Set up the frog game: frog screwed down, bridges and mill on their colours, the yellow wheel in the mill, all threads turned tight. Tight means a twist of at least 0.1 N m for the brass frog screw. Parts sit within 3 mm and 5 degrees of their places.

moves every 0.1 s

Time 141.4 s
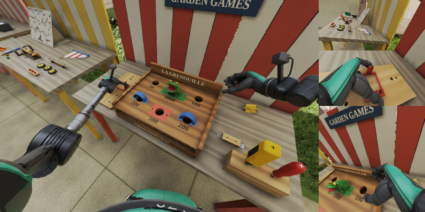C549 R566579346434567533545500589052t515514624i521581625m504580625r488581622l473583609e625538232 L430627413539567563585499448096t515512623i523394624m507393626r490460566l479461560e425581286 E508545

Lt500492501i500508501m500509499
Lt500489501i500511501m500512500
Lt500488501i500512500m500512500
Lt500497501i500500501m500500501
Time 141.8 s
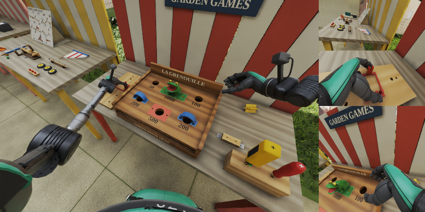C549 R566579346434567533545500589052t515514624i521581625m504580625r488581622l473583609e625538232 L430627413539567563585499448087t515505624i523403625m507403625r490460566l479461560e425580286 E508545

Lt501489503i500502502m500503501r500499498l500500498
Lt501480503i500506502m499507500r500500497
Lt501479503i499511502m499509500l501500497
Lt500480502m500510500r500500497
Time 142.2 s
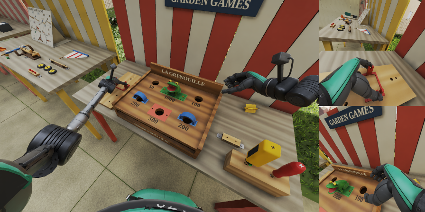C549 R566579346434567533545500589052t515514624i521581625m504580625r488581622l473583609e625538233 L430626413539567563585500448086t515502625i524401626m506402626r490460563l479461557e425580286 E508545

Li499511502r500500497l501500498
L500500500500500500500r500500497l500500498
Lr500500497l500500498
hold
Lt502482501r500499497l500499498
hold
L500499500
